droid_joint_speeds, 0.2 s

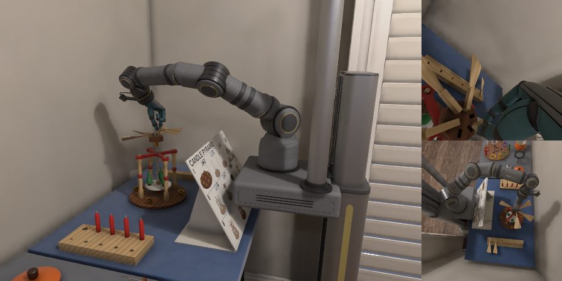R joints -37 56 -61 61 12 98 96, 513 -28 291, -12 7 -99, -40 -92 -1, 0, tips 13 31 104, 14 46 106, 5 38 53. Torso joints 587. Base. Camera -5 1032 537, 27 -93 -25, -96 -28 0

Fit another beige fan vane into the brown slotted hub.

[-0.01, 0.01, 0.00, -0.01, -0.01, 0.01, 0.02, 1.00, 0.000, 0.000, 0.000, 0.000, 0.000, 0.000, 0.000, 0.000, 0.000, 0.000, 0.000, 0.000, 0.00]
